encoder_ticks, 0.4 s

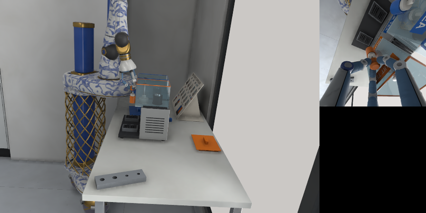R joints 14 9 -30 132 29 40 -95, 347 -178 1001, 20 13 -97, 84 48 24, 19, tips 0 -12 146, 17 9 147, -17 10 147. Torso joints 582. Base. Camera 1074 -1298 1349, -41 85 -32, 88 46 9
2206,2148,1711,3555,2374,2502,967,19,0,-12,146,17,9,147,-17,10,147,582,0,0,2048

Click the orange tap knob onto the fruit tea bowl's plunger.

2214,2164,1718,3562,2403,2482,943,4,0,-4,142,1,2,139,0,3,140,582,0,0,2048
